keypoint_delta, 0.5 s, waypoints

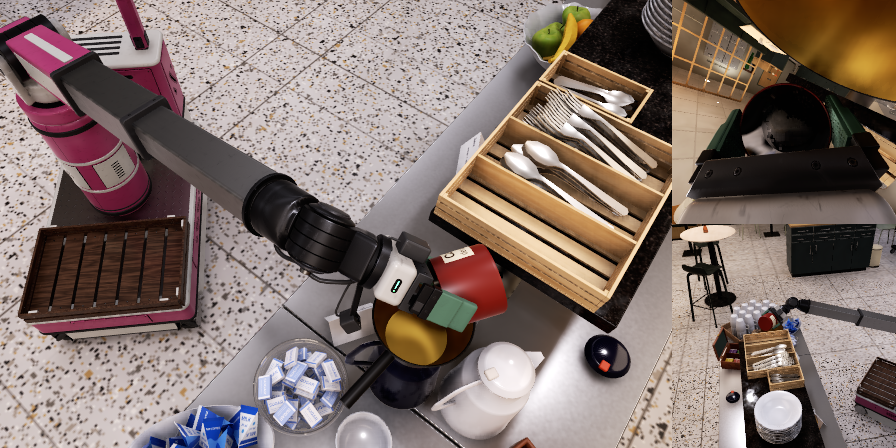R 145 591 261, 90 36 -25, -3 62 78, 91. Camera 950, 0 85 53, 100 0 0

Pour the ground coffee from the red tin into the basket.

R482527496500458507532433499
